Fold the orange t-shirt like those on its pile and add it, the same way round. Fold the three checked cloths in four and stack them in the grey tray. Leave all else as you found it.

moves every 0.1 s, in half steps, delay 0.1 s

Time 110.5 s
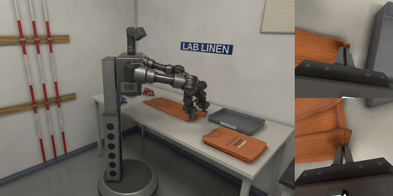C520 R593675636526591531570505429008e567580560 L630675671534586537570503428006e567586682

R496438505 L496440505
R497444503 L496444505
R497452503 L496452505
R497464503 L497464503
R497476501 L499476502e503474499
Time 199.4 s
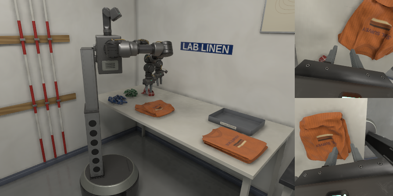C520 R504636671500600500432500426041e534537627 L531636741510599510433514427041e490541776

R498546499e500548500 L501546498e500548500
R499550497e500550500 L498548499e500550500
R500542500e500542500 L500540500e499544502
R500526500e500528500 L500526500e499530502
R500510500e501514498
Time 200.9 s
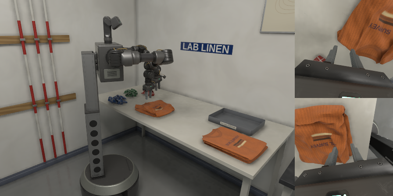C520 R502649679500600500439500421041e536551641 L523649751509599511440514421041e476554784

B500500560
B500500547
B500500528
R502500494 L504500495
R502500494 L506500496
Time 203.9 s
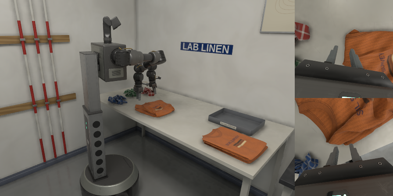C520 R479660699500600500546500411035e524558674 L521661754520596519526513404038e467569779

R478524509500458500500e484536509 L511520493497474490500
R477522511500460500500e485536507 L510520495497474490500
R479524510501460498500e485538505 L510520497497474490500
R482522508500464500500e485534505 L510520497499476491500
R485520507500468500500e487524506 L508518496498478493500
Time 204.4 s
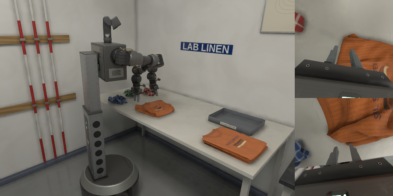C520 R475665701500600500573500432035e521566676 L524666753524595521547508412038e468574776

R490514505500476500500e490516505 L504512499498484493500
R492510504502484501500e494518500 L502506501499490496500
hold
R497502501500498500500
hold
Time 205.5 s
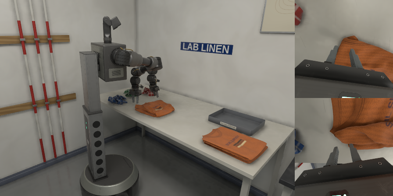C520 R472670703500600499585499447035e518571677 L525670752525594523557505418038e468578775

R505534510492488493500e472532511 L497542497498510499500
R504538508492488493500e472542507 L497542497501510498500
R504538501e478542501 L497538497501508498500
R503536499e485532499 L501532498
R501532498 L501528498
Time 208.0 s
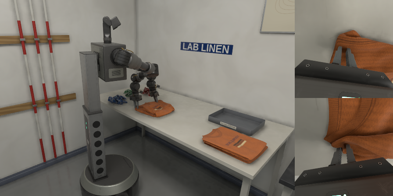C520 R475684704506600493589491454016e512585677 L525683750528594521551504414015e466586772

R510506495500500500492 L505504493499500502493
R510506495 L505504493500500500495
L505504493
R508506496 L501502496
hold
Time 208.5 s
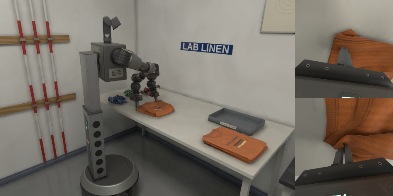C520 R476684703506600493589491455007e513585676 L526683749528594521551504414000e467586770

hold
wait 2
L500498500498500499510
L499494502496500499516
L498486506495502496500
L495482509492504493519
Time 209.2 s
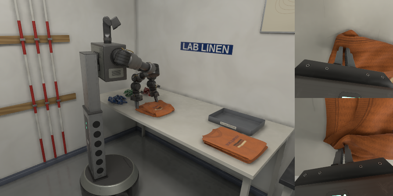C520 R476684703506600493589491454007e513585675 L526683749528594520551503414016e467586771

L489484517494504493500
L486492520495502496507
L492500516
L497508509498500499500
L499516502
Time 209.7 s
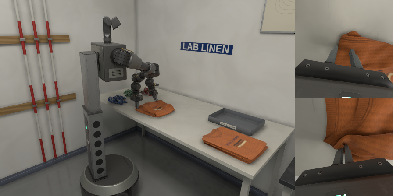C520 R476684703506600493589491455007e513585675 L524680752532593515549497413037e462585779

L500520500
L500518500
L501514498
hold
L500504500
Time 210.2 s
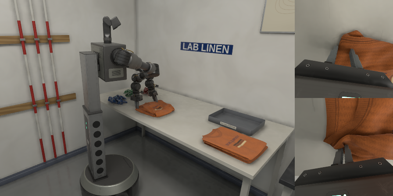C520 R476684703506600493589491454007e513585675 L524684752533593515549497413037e461586778

hold
hold
L503504499500500500496
L503504497500500500490
L504504495
L501504496501500503497
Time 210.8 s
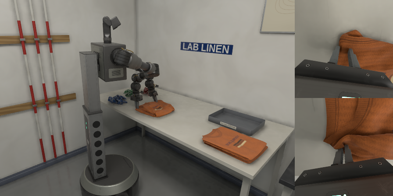C520 R476684703506600493589491454007e513585675 L524683752533593514549496413027e461587778

L504504495
L504504495500500500495
L504504495500500500500
L502504494500500500496
L504504495
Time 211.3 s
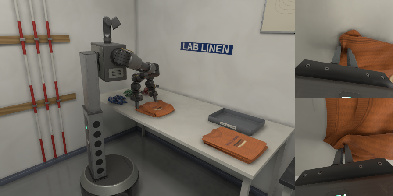C520 R476684703506600493589491455007e513585675 L525683750533593515549496413015e462587777

L504504495500500500492
L505504491499500502493
L505504491499500502495
hold
L503504497
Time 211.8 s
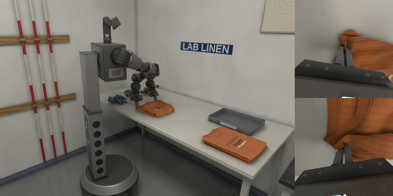C520 R476684703506600493589491454007e513585675 L526683749532593514549496413004e463587775

hold
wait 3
R503498499502502501500 L501498498502500501500
R501490496 L503490499
R502474494503502503500 L505474498503498503500
R500456494505502504495 L506456496502496505500
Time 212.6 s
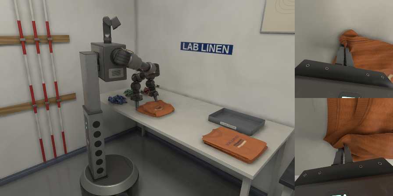C520 R477683703506600494588492454006e515584675 L526682749532593515549497413004e464586775

R502440490504504506500 L507440492504494508500
R502434488505504504500 L510434491503494510500e531454484
R506432485506506507500e535438492 L512432491505494510500
R504432484e532432495 L514432490505494508500
R508432479502504505500e531436490 L514432486504494506500
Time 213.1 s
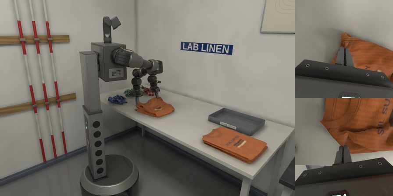C520 R477668700502600499587498450003e523572672 L528668747526595519553503415004e470576772

R507432481503504503500e527434491 L515434482501496504500
R513434477501506503500e524422494 L518434481499498502500e525444484
R516434474500506500500e520424492 L521434478498498499500e528428481
R517436470e523436483 L522434476e527426478
R520436469500504500500e526444475 L525436473496498499500e523426477
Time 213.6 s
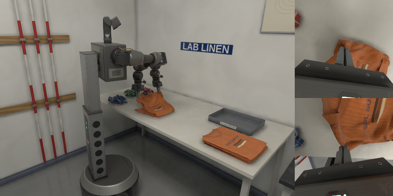C520 R480652695500600500585500447003e529556670 L532653743524595520555504417004e476562767

R523438466500504500500e523436472 L528436470e520434473
R524438464500506500500e520418473 L529436468497500497500e519442471
R526440463e517418470 L529438468e518450468
R526442463497504501500 L529442468499500497500e518448464
R529446462497504501500 L531446467498498499500e517450459
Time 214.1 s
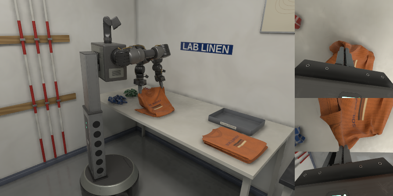C520 R485639687501600501583500444003e533542664 L538639736525595518555501417004e480551762

R532448460500506500500 L535448464497498497500
R532454459498504499500 L535454464497500497500
R532454459497504497500 L537454462498502495500
R532456459495502496500 L538456461498502495500
R535458455495502496500 L539458459498502495500
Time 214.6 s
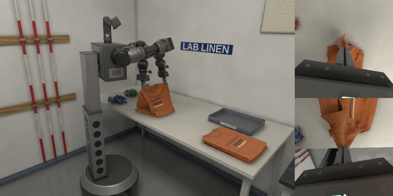C520 R492627678501600500581499442003e538530653 L546627728527595516556499417004e483542753

R539460452495502496500 L540458455498502495500
R541462451 L543462452498502493500
R542464449495502496500 L546464451
R545466448 L548466451498500493500
R541472451495502496500e509468435 L542470454498502495500
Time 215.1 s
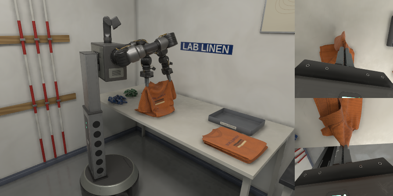C520 R502617666504600496580494440003e542519635 L557617716531594514554495416004e487537738

R535478457e505472440 L536476460498502495500
R526484471497502497500e499474461 L528482470
R517488483e496476475 L519488483499500497500
R507494492 L509496493
L503498499
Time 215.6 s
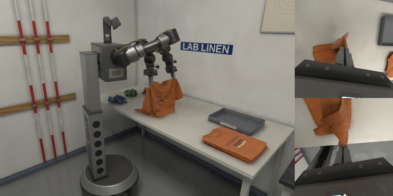C520 R508613658506600494579492440003e543514626 L563613708534593513553492416004e488537729

R500500500
R500500500
hold
hold
hold
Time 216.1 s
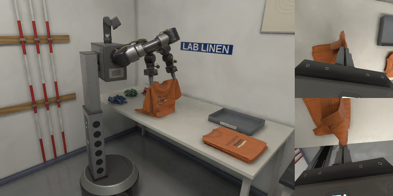C520 R509612657506600494579492440003e543513625 L564612708534593512553492416004e488537728

hold
hold
hold
hold
hold
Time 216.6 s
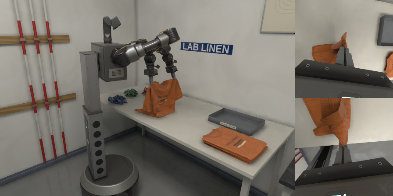C520 R509612658506600494579492440003e543513625 L564612708534593512553492416004e488537728

hold
hold
hold
hold
hold
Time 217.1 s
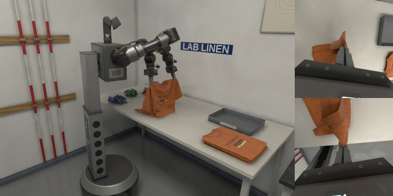C520 R509612658506600494579492440003e543513625 L564612708534593512553492416004e488537728

hold
L499500502
R499500502 L499500504 B500500499
B500500498
L497500503 B500500496
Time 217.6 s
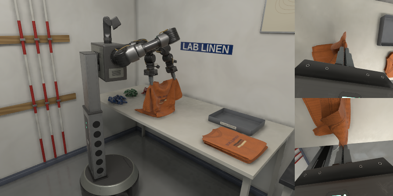C520 R509612658506600494579492440003e543513625 L564612708534593513553492416004e488537728

R499500502 L497500503500498500500 B500500494
R499500504500498500500 L498498506 B500500493
R500498506 L497498509500498500500 B500500492
R498498510500498500500 L494498515500498500500 B500500491
R500498513500498500500 L493500519500496500500 B500500489
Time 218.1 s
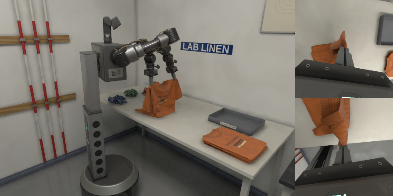C520 R509612656506600494579492439003e542513623 L564612706534593512552492415004e490537729

R499500515500496500500 L492500521500496500500 B500500488
R499500515500496500500 L492500523500496500500 B500500487
R499500515500496500500 L489500524500496500500 B500500487
R499500519500494500500 L489498530500494500500 B500500485
R499500521500494500500 L488498532500494500500 B500500484
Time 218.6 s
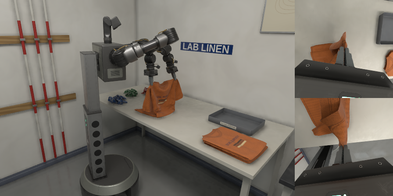C520 R509612655506600494578492438003e540513621 L565613705535593512551492415004e492536730

R498500523500494500500 L488500534500494500500 B500500483
R498498523500494500500 L487500536500492500500 B500500482
R500498523500492500500 L486500538500492500500 B500500480
R499500525500492500500 L486500539500492500500 B500500479
R499500527500492500500 L484500543500492500500 B500500479
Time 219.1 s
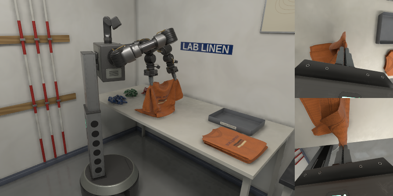C520 R509612654505600493577492437003e536514616 L565612703535593512551492414004e497536733

R500500530501492498500 L483500547500492500500 B500500479
R499498532501492498500 L483498551500490500500 B500500478
R498500533500492500500 L483498551499490502500 B500500477
R498500533500490500500 L483498551499490502500e491492543 B500500476
R499500532500490500500 L481500551500490500500e490490545 B500500475
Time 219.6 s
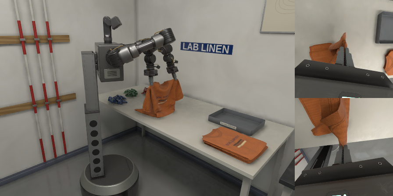C520 R509612654506600493577491436003e533514613 L566612703535593511550492414004e500535737

R500500534500490500500 L481500553500490500500 B500500475
R498500535500490500500 L479500556500490500500 B500500474
R499500538500490500500 L481500559500490500500 B500500474
R499498538500490500500 L480500561500488500500 B500500474
R501498539500488500500 L479500558500488500500 B500500474
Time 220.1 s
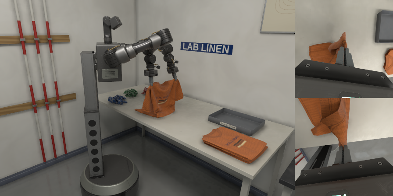C520 R509613653505600493576491436003e527515609 L566612702535593511550492414004e507534740

R499500538500488500500e491494535 L480500561500488500500 B500500473
R499500538501488498500 L480498561502490501500 B500500474
R499500538501490498500 L479498563502488501500 B500500473
R498498540500490500500 L477500562500488500500 B500500474
R498500540500490500500 L478500560500488500500 B500500474
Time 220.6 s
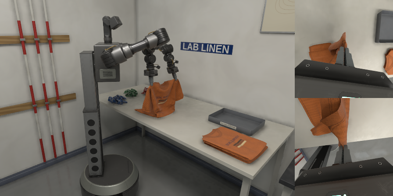C520 R509613653506600493576491436003e521514607 L566612701535593511550492414004e513533743

R498500540500488500500 L480500561499488502500 B500500474
R498500540500488500500 L480500561499488502500 B500500473
R499498538502488501500 L480500561500488500500 B500500474
R499498538502488501500 L478500560500490500500 B500500475
R501500539500490500500 L477498562500490500500 B500500475
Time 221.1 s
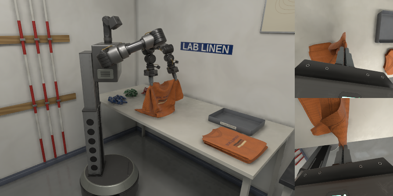C520 R508613653505600493577491436003e516515605 L566613701535593511550492414004e517534745

R499500538500490500500 L480498561500490500500 B500500476
R499500538500490500500 L481500559500488500500 B500500476
R499498538501488498500 L481500557500488500500 B500500477
R500500536501490498500 L480500554502488501500e484496543 B500500477
R498500533500490500500 L481500553502490501500e483490541 B500500478
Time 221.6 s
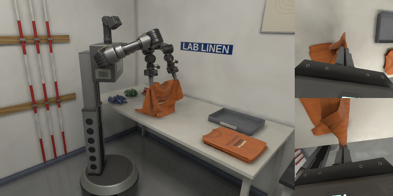C520 R509613654505600493577492437003e511515604 L566612702535593511550491414004e521534748

R499500532500490500500 L481500553500490500500e483494541 B500500478
R499500532500490500500 L483498551500490500500 B500500479
R499498532500492500500 L483498551500490500500 B500500480
R499500532500492500500 L482500549500492500500 B500500482
R500500530500492500500 L483500547500492500500 B500500483
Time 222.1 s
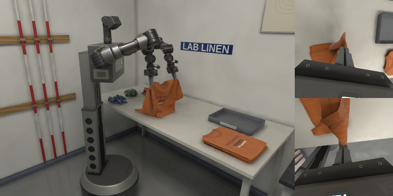C520 R509613654505600493577492437003e505516604 L566612703535593512551492414004e525533750

R498500529500492500500 L483500545500492500500e484496537 B500500484
R499498527500492500500 L485500541500492500500e485490529 B500500484
R499498525500492500500 L486500538500492500500 B500500485
R498500523501492498500 L487498536500494500500 B500500486
R499500521501494498500 L488498534499492502500 B500500488
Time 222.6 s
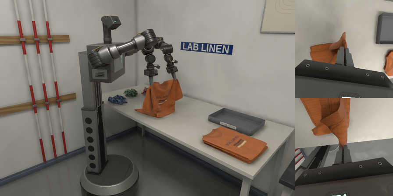C520 R509613655505600493578492438003e502516605 L565613705535593512551492414004e527532751

R499500521500494500500 L488500532 B500500490
R499498519500496500500 L489500530500494500500 B500500491
R500498517500496500500 L490500528 B500500491
R499500515500496500500 L492498523500494500500e491490514 B500500492
R498500512500496500500 L493498519e491490512 B500500494
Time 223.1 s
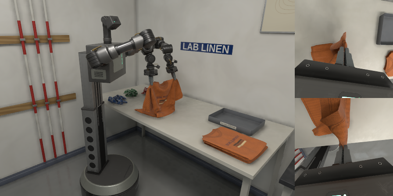C520 R509612656506600493578491438003e499516606 L564613707534593512552492415004e528532754

R498500510500496500500 L494498517500496500500e493496512 B500500496
R499498508 L494500515e494500511 B500500497
R501500509500498500500 L495500513500498500500e496504511
R500500506 L497500509500498500500e497502508
R499500504500498500500 L495500507e498502506
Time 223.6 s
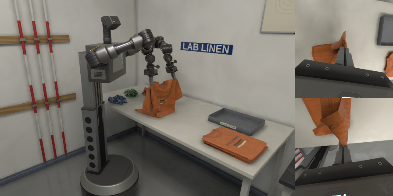C520 R509612658506600494579491439003e498516607 L564612708534593512553492416004e527532755

R499500502 L496500505
hold
L500498500
hold
hold
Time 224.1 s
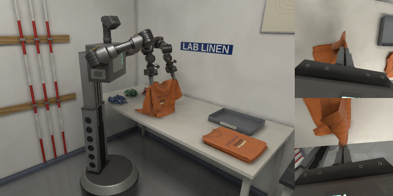C520 R509612658506600494580492440003e498516607 L563612709534593512554492416004e527531756

hold
hold
hold
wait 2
R504500495 L504500495
R509500488 L509500488e504490489
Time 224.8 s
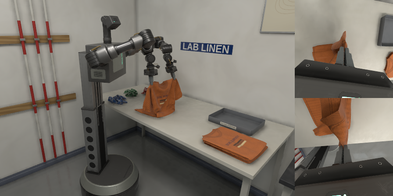C520 R509612658506600494580492440003e498516607 L563612709534593512554492416004e527532756

R516500478501502498500 L518500479e508478471
R525500467503504497500 L527498467499498497500e511468459
R535502457503506497500 L537500458e514464443
R539502451503506497500 L541500451499498497500e515464435
R545504448503506497500 L546502451499498497500e517478436
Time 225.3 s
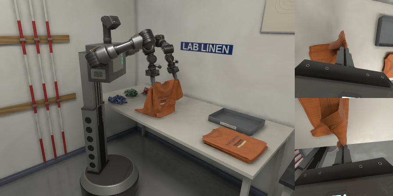C520 R513613653507600495578491438003e499516602 L568613704535593512554491417004e529527749

R543504447504506495500 L546504451499498496500
R544506450506506496500 L545506453499496496500
R541506453505506498500 L543508452499496497500
R541512453506506500500 L542512454499494497500
R541518453508506501500 L542516454499494497500
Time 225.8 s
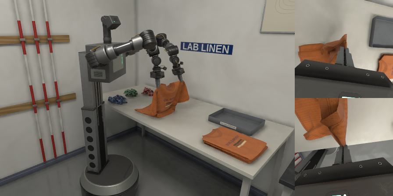C520 R524614640509600498575492434003e501518587 L580614691536592513557490418004e534526731

R540524455510506502500 L540524455499494497500
R539528457510506502500 L539526457499494497500
R535528462508506501500 L533528461501494498500
R531524469506506500500 L529526468
R521520478504504499500 L519520477
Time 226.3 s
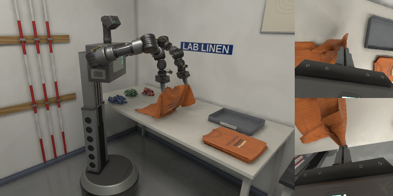C520 R533620629508600505572498430003e502525576 L589620681536592515560489421004e537532718

R512512485504502501500 L513512488499498497500
R505506493 L506504496
hold
L500498500500500500500
hold
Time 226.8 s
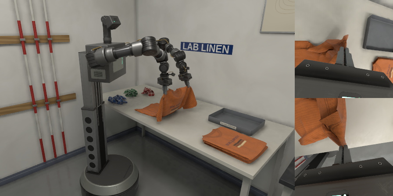C520 R535623627508599507571500429003e502527574 L591623679537592515561488422004e537534715

hold
hold
hold
R498498499 L499498497
hold
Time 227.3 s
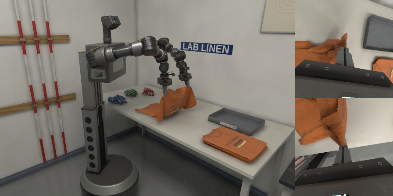C520 R535623627508599507571500429003e502527574 L591622679537592515561488422004e537534715

hold
hold
hold
hold
R497500503 L497500503 B501500499
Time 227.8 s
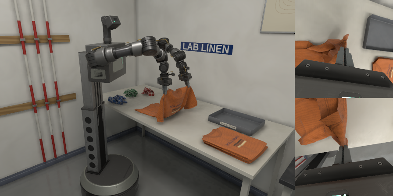C520 R535622627508599507571500429003e502526573 L591622678537592515561488422004e537534715

R494500504 L492500504 B503500498
R490500505 L489500507 B505500497
R487500506 L485500507500498500500 B507500495
R482500508 L481500512 B509500494
R478500513500498500500 L476500514 B511500493
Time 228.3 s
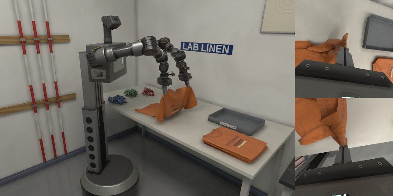C520 R535622626508599507570499429003e503526573 L591622678537592515561488421004e539534715

R475500516 L473500522499498502500 B513500493
R473500520500496500500 L470500525499496502500e497490526 B514500491
R473500520 L466500528e496488528 B515500491
R471500521500496500500 L464500529502496501500 B516500490
R468498522 L462500533500496500500 B517500490
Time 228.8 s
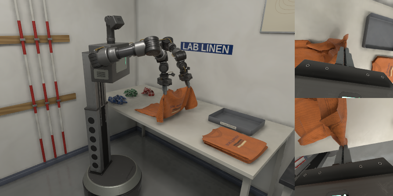C520 R535622625508599507570499428003e507526570 L592622676537592514560488421004e546532716

R467498526500496500500 L462500533500496500500 B517500489
R466500528 L460500534500496500500 B517500489
R468500529499496502500 L459500536500496500500 B517500489
R471500528499496502500 L461500537500496500500 B516500490
R471498528502494501500e501492522 L464500536500494500500 B516500491
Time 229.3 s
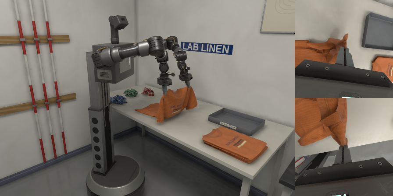C520 R535622625508599507569499428003e513526568 L592622675537592514560488421004e556531717

R471500526e501494522 L466498534 B515500491
R474500525500496500500e502496518 L467498533502496501500 B514500492
R479500522500496500500e502500518 L470500529501496503500 B512500492
R480498520500496500500 L473500526500496500500 B511500493
R483498517 L478500526500496500500 B509500494
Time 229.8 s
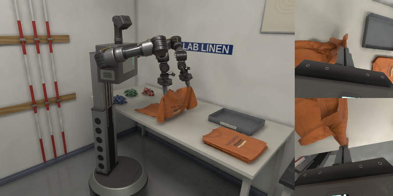C520 R535622625508599507570500428003e518525567 L592622676537592515560489421004e564530718

R486498516500498500500 L482498521500496500500 B507500496
R491500514500498500500 L485498518 B505500497
R494500511 L491500514
R498500506500498500500 L494500511500498500500
R499498504 L497500509
